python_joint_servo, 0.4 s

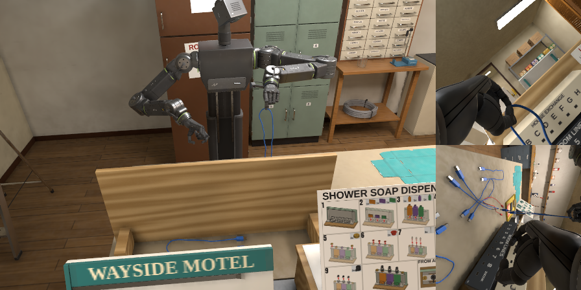R joints 14 54 -24 130 57 -50 -59, 477 -166 236, 73 0 -69, 0 100 0, 16, tips 14 19 91, 14 59 91, 5 37 63, -8 34 56, -18 33 51. L joints 90 56 -87 132 18 -65 81, 548 119 420, 63 -14 -77, -75 17 -64, 0, tips 14 -33 91, 16 -44 92, 6 -38 53, -8 -37 47, -18 -36 42. Torso joints 817. Base. Camera 1705 -142 1019, -84 4 -54, 7 100 -4
right.servo_j([0.239, 0.936, -0.412, 2.265, 0.990, -0.875, -1.030])
right.gripper.move(0.016)
right.move_thumb(0.014, 0.019, 0.091)
right.move_index(0.014, 0.059, 0.091)
right.move_middle(0.005, 0.037, 0.063)
right.move_ring(-0.008, 0.034, 0.056)
right.move_little(-0.018, 0.033, 0.051)
left.servo_j([1.579, 0.980, -1.515, 2.308, 0.312, -1.132, 1.415])
left.gripper.move(0.000)
left.move_thumb(0.014, -0.033, 0.091)
left.move_index(0.016, -0.044, 0.092)
left.move_middle(0.006, -0.038, 0.053)
left.move_ring(-0.008, -0.037, 0.047)
left.move_little(-0.018, -0.036, 0.042)
torso.move(0.817)
base.move(0.000, 0.000, 0.000)

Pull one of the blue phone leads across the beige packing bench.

right.servo_j([0.240, 0.936, -0.412, 2.265, 0.991, -0.876, -1.031])
left.servo_j([1.523, 0.984, -1.530, 2.315, 0.239, -1.125, 1.440])
left.gripper.move(0.001)
left.move_thumb(0.016, -0.045, 0.084)
left.move_index(0.018, -0.033, 0.085)
left.move_middle(0.006, -0.038, 0.052)
left.move_ring(-0.008, -0.037, 0.046)
left.move_little(-0.019, -0.036, 0.042)
